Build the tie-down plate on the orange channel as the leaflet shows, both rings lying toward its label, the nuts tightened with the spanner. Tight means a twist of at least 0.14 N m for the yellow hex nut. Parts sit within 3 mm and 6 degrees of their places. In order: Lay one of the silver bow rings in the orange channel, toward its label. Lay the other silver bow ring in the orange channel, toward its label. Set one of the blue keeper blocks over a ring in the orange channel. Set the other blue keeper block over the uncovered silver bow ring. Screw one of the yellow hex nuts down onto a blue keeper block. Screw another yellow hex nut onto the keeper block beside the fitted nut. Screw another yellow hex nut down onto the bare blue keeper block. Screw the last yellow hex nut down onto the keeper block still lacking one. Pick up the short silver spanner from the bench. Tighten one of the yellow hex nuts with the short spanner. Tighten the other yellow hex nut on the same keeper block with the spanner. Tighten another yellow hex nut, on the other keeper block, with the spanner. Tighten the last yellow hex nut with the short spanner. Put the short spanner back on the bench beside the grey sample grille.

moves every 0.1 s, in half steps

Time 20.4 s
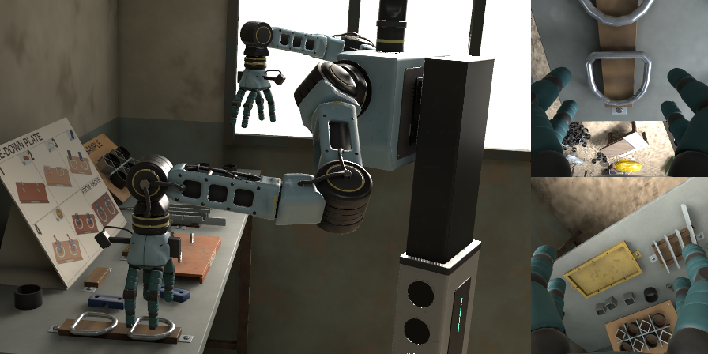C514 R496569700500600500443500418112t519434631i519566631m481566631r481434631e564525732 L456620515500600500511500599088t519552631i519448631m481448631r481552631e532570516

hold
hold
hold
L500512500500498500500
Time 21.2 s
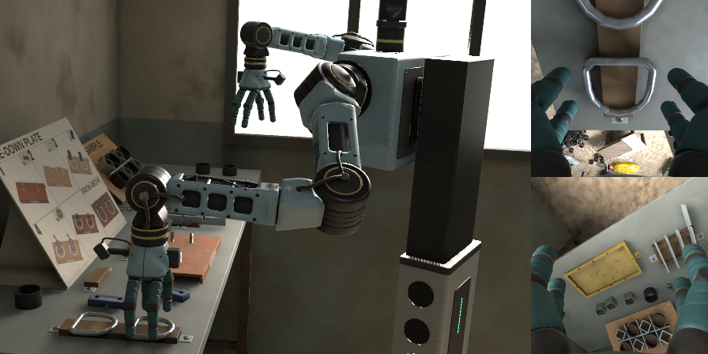C514 R496569700500600500443500418112t519434631i519566631m481566631r481434631e564525732 L456625514500600500509500600088t519552631i519448631m481448631r481552631e532571517

L503526500
L503516500
hold
hold
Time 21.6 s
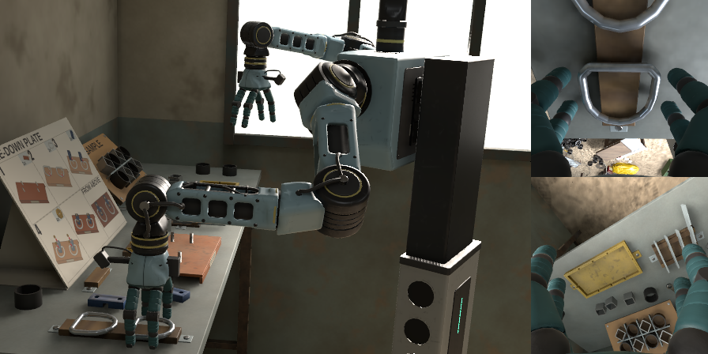C514 R496569700500600500443500418112t519434631i519566631m481566631r481434631e564525732 L456628514500600500508500600088t519552631i519448631m481448631r481552631e532572517

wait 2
Lt500488500i500512500m500512500r500488500
hold
Lt500489500i500512500m500512500r500488500
Lt500498500i500505500m500504500r500496500
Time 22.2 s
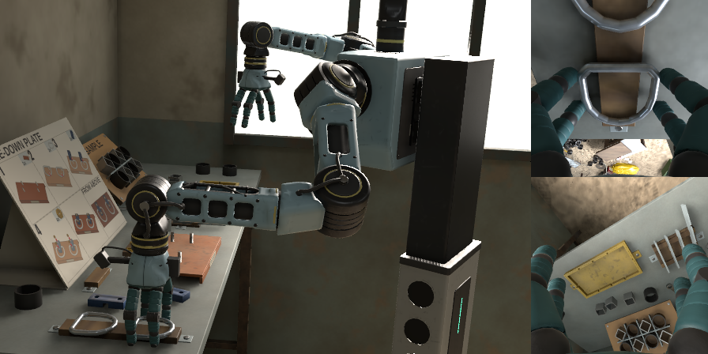C514 R496569700500600500443500418112t519434631i519566631m481566631r481434631e564525732 L456628514500600500508500600073t519544631i519455631m481456631r481543631e532572518

Lt500494500i500512500m500509500r500492500
Lt500489499i500518499m500515499r500486499
hold
hold
Lt500490500
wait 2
L503490500
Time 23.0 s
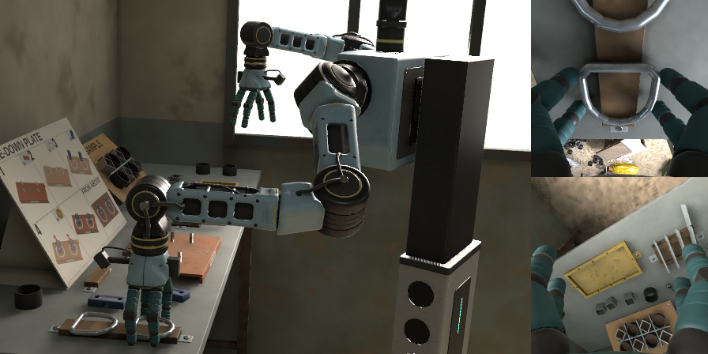C514 R496569700500600500443500418112t519434631i519566631m481566631r481434631e564525732 L456628514500600500508500600071t519543631i519456631m481458631r481541631e532572518

L503476500
L503454500e498484491
L503434508
L506428538
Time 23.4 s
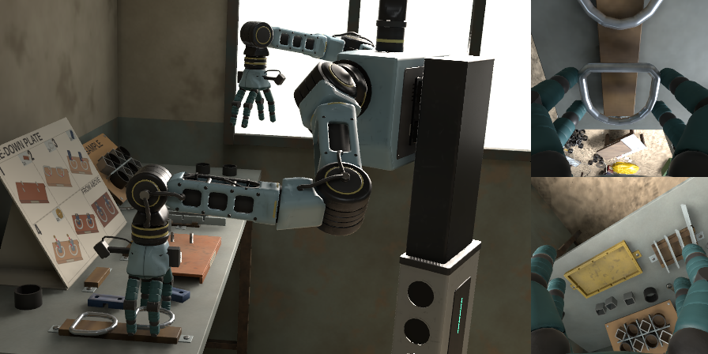C514 R496569700500600500443500418112t519434631i519566631m481566631r481434631e564525732 L456622514500600500508500600071t519543631i519456631m481458631r481541631e532570517

L508436576
L512458618
L515476645e482510506
L518490663
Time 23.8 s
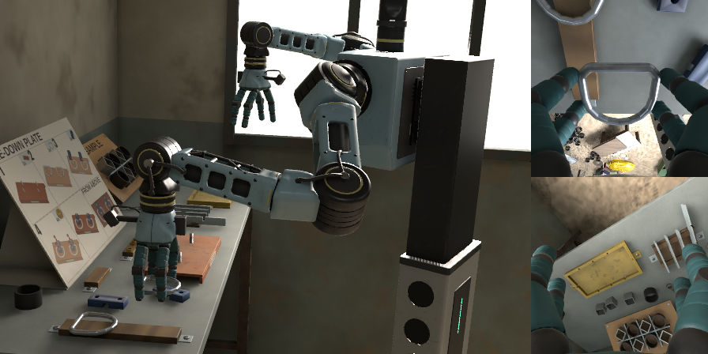C514 R496569700500600500443500418112t519434631i519566631m481566631r481434631e564525732 L457614530499600499508501600071t519543631i519456631m481458631r481541631e532571517

L520494669502502499500
L518494670e440510509
L518494670e417484499
L518496670e397472501
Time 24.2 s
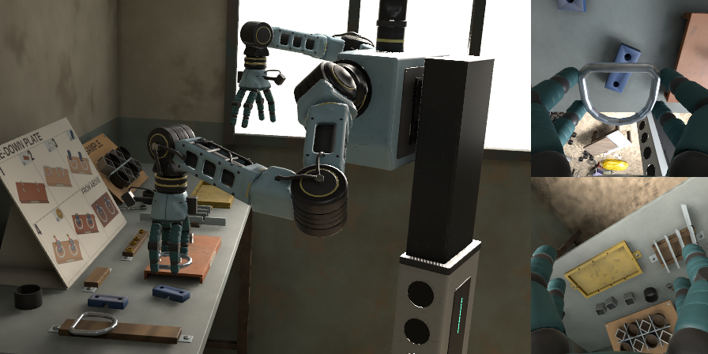C514 R496569700500600500443500418112t519434631i519566631m481566631r481434631e564525732 L459613558500600499509501600071t519543631i519456631m481458631r481541631e523571518

L519496672e378468513
L522496672504502499500
L521494668
L521496661503500500500e375506579
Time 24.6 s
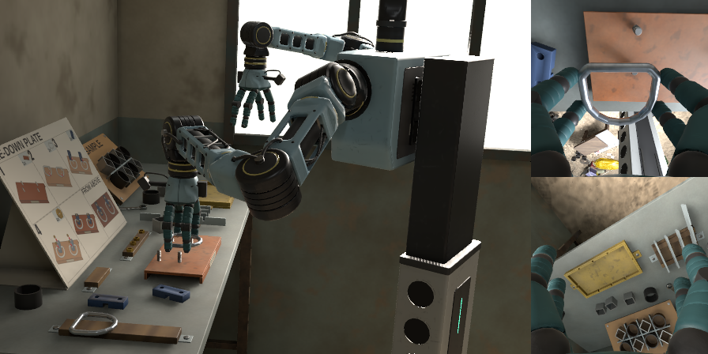C514 R496569700500600500443500418112t519434631i519566631m481566631r481434631e564525732 L462613587500600499510501599071t519543631i519456631m481458631r481541631e501566522

L518494653e404550610
L515494643503500500500e434574623
L513494629
L511504596
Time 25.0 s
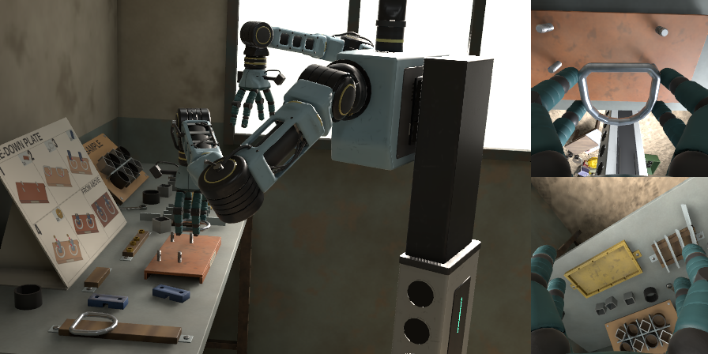C514 R496569700500600500443500418112t519434631i519566631m481566631r481434631e564525732 L464613608500600499509501600071t519543631i519456631m481458631r481541631e487575540

L508516561
L505518531
hold
hold
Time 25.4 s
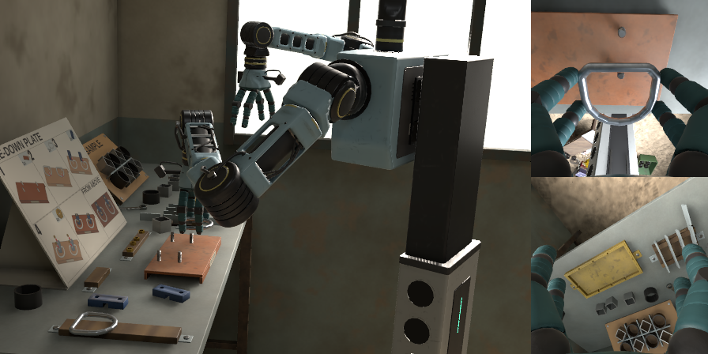C514 R496569700500600500443500418112t519434631i519566631m481566631r481434631e564525732 L465616619500600500510500600071t519543631i519456631m481458631r481541631e486579547

hold
hold
L500516500501502502500
L500532500
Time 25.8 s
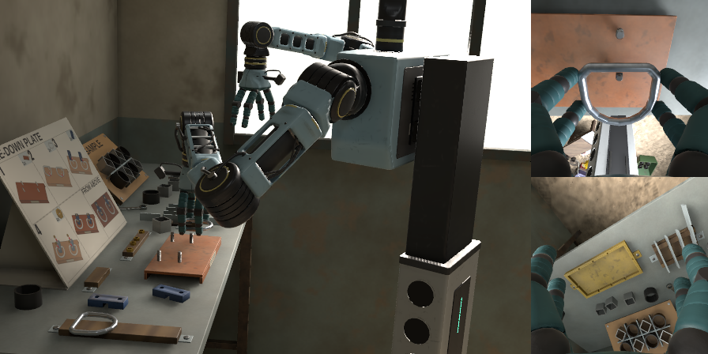C514 R496569700500600500443500418112t519434631i519566631m481566631r481434631e564525732 L465617619500600500510500599071t519543631i519456631m481458631r481541631e486579547

L500544500
L501542502
L501532502
L503524500
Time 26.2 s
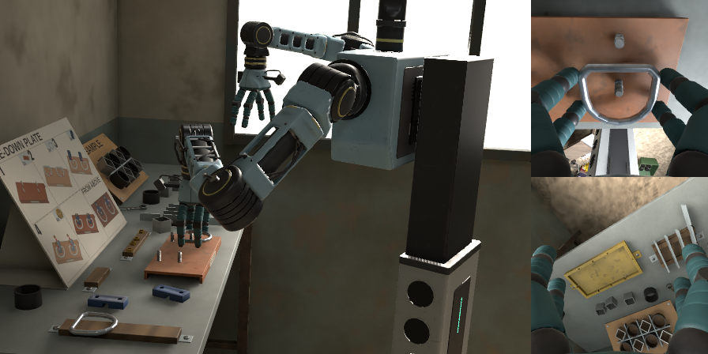C514 R496569700500600500443500418112t519434631i519566631m481566631r481434631e564525732 L464624619500600500511500599071t519543631i519456631m481458631r481541631e488581547

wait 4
Lt500495500i500508500m500507500r500494500
L502498499t500499500i500499500m500499500r500499500
Lt500502500i500498500m500498500r500502500
Lt500504500i500496500m500496500r500504500
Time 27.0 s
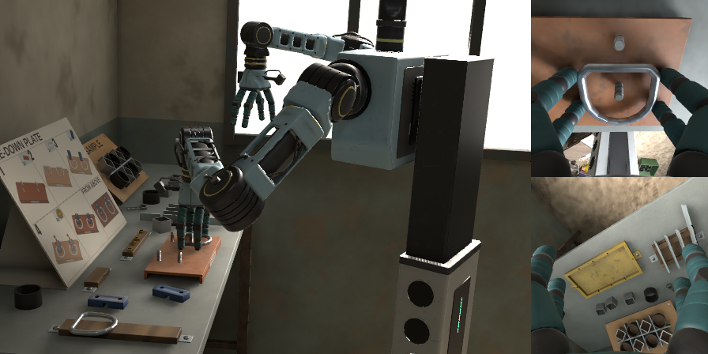C514 R496569700500600500443500418112t519434631i519566631m481566631r481434631e564525732 L464625619500600500511500599074t519544631i519454631m481456631r481542631e488581547

Lt500507500i500494500m500493500r500509500
Lt500505500i500495500
Li500498500m500496500r500505500
hold
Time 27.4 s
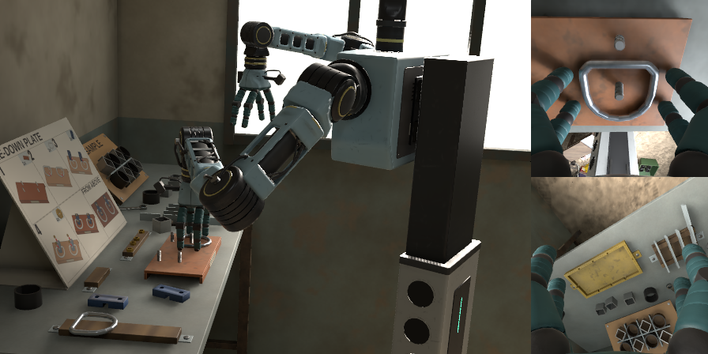C514 R496569700500600500443500418112t519434631i519566631m481566631r481434631e564525732 L464625619500600501511499599084t519550631i519450631m481451631r481550631e488581546

Li500501500
hold
L503484500t500502500i500498500m500497500r500502500
L504460499
L495444476r500502500
L481442437
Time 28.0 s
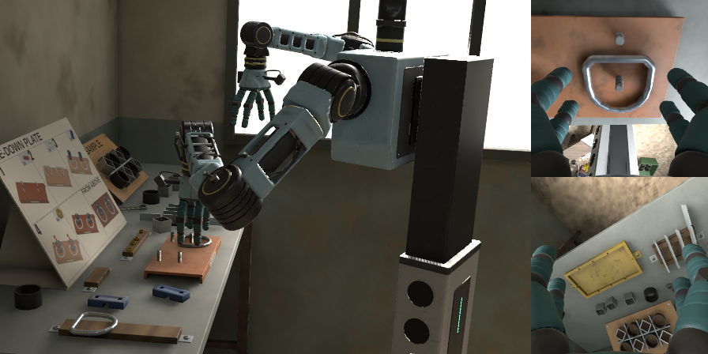C514 R496569700500600500443500418112t519434631i519566631m481566631r481434631e564525732 L465621619500600501511499599087t519552631i519448631m481449631r481551631e487580546

L468458392
L459476359e522398382
L451488342e537382378
L449494342e555410400
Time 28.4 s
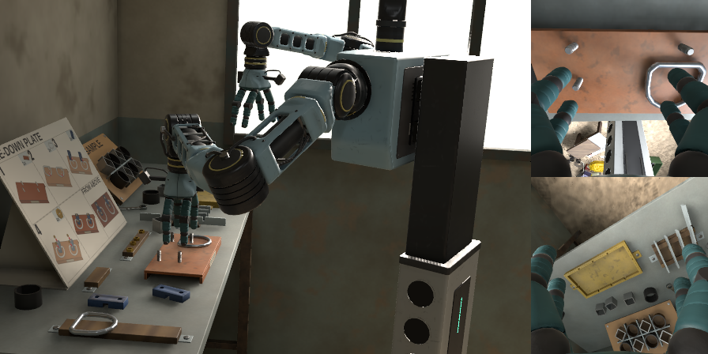C514 R496569700500600500443500418112t519434631i519566631m481566631r481434631e564525732 L459615601500600501510499599088t519552631i519448631m481448631r481551631e491565528

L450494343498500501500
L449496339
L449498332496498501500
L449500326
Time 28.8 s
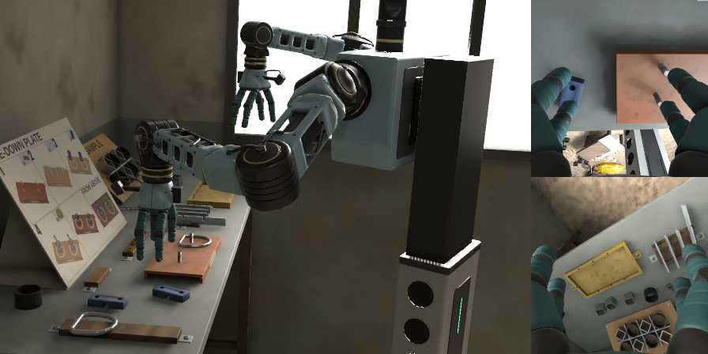C514 R496569700500600500443500418112t519434631i519566631m481566631r481434631e564525732 L449614572499600502511498599088t519552631i519448631m481448631r481552631e505563518

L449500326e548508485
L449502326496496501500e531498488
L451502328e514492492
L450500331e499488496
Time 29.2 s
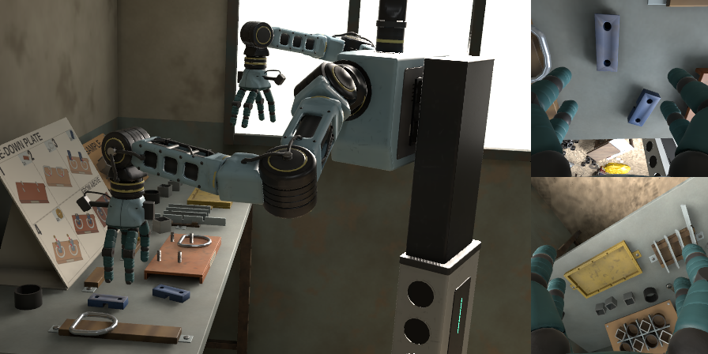C514 R496569700500600500443500418112t519434631i519566631m481566631r481434631e564525732 L439614543500600502509498600088t519552631i519448631m481448631r481552631e512564516

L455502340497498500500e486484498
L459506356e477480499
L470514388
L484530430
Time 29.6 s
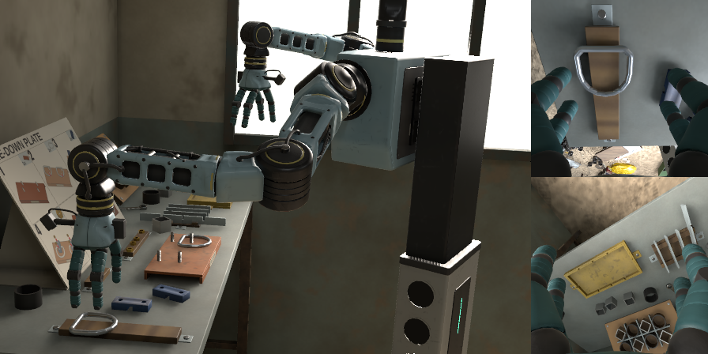C514 R496569700500600500443500418112t519434631i519566631m481566631r481434631e564525732 L432615519500600502509498600088t519552631i519448631m481448631r481552631e508561516

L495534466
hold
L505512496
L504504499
